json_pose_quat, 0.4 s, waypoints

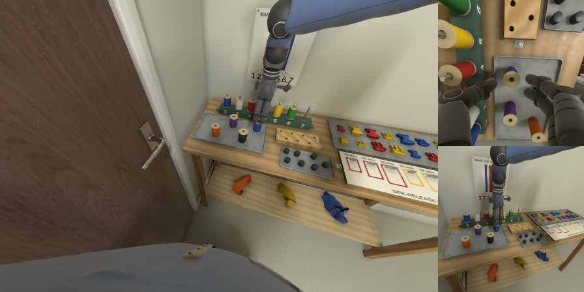R 731 -5 103, -1 1 -100, -100 3 1, 54, tips 0 -39 176, 15 37 178, -15 37 178. Base. Camera 132 18 541, 63 18 -76, 28 -96 0
{"arm": {"position": [0.731, -0.005, 0.103], "rotation": [0.000, -0.697, 0.717, 0.004], "gripper": 0.054, "thumb": [0.000, -0.039, 0.176], "index": [0.015, 0.037, 0.178], "middle": [-0.015, 0.037, 0.178]}, "base": [0.000, 0.000, 0.000]}

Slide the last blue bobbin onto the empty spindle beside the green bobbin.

{"arm": {"position": [0.731, -0.006, 0.078], "rotation": [0.000, -0.697, 0.717, 0.005], "gripper": 0.043, "thumb": [0.000, -0.034, 0.176], "index": [0.015, 0.032, 0.178], "middle": [-0.015, 0.032, 0.178]}}
